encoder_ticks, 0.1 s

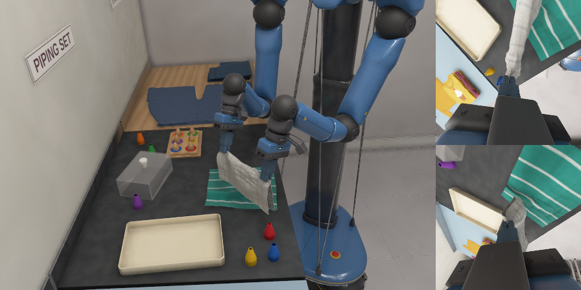R joints -3 2 134 0 -111 115, 468 -196 1001, 40 2 -92, -85 38 -37, 2. L joints -26 23 105 0 -111 -87, 546 -4 1001, 27 -12 -96, -89 36 -30, 2. Torso joints 704. Base. Camera 1371 385 1692, -70 -47 -53, -52 85 -6
2016,2066,3569,2048,780,3354,2,1757,2308,3246,2044,787,1061,2,704,0,0,2048

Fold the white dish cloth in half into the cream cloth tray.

2017,2063,3574,2049,780,3353,0,1755,2306,3250,2042,785,1063,2,704,11,1,2068
